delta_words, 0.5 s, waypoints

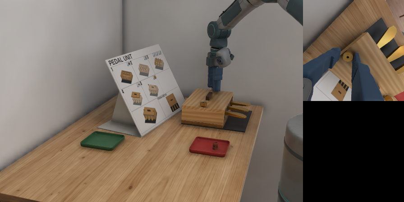R 284 464 1692, 1 100 0, 25 0 -97, 36. Base. Camera 561, 1 30 95, 100 -2 0

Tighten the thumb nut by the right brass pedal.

R right 3 down 3 away 6 ccw 22 close 23 B500500500
